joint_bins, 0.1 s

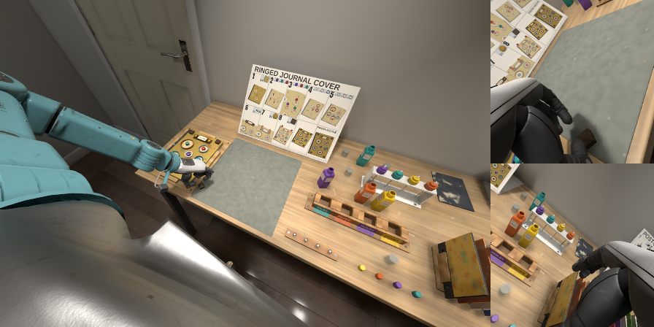R joints 18 53 -3 140 45 -97 39, 400 -304 230, 0 0 -100, 100 0 0, 96, tips 15 -12 123, 21 106 124, 4 106 125. L joints -49 96 0 115 -2 -10 78, 332 389 28, 0 0 -100, -91 42 0, 14, tips 18 -26 107, 17 -68 108, 6 -44 74. Torso joints 350. Base. Head 34 51. Camera 117 43 598, 52 35 -78, 56 -83 0

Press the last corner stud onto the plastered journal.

128 128 128 128 128 128 128 255 128 128 128 128 128 128 128 128 128 99 129 155 124 116 128 139 38 128 128 128 128 128 128 128 128 128 128 128 128 128 128 128
